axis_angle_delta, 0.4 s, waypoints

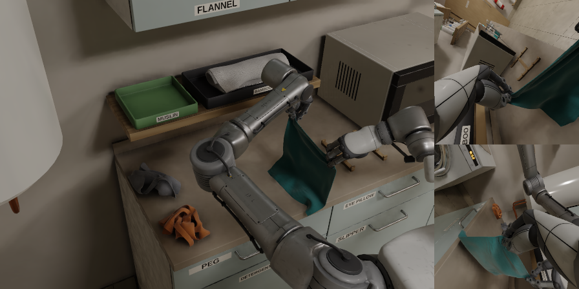R 561 -4 182, 53 30 -79, -23 95 21, 0, tips 20 56 130, 27 62 138, 7 54 134, -11 52 132. L 769 47 207, 33 10 -94, -23 97 2, 0, tips 20 -55 131, 28 -61 136, 6 -55 137, -11 -51 131. Base. Camera -330 543 996, 78 -18 -61, -23 -97 -1

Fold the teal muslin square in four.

right position: 0.5 -2.7 -2.1; rotation: -0.43 0.89 -0.13 0.2; thumb: 0.3 2.6 -1.6; index: -0.7 -2.9 -1.4; middle: -0.1 -0.9 -0.6; ring: 0.0 0.0 0.0
left position: 0.8 -2.7 -2.0; rotation: 0.99 0.14 -0.01 1.6; thumb: 0.3 -2.7 -1.7; index: -0.7 2.3 -1.1; middle: -0.1 1.6 -1.0; ring: 0.0 -0.1 0.0
base: 0.0 0.0 0.0
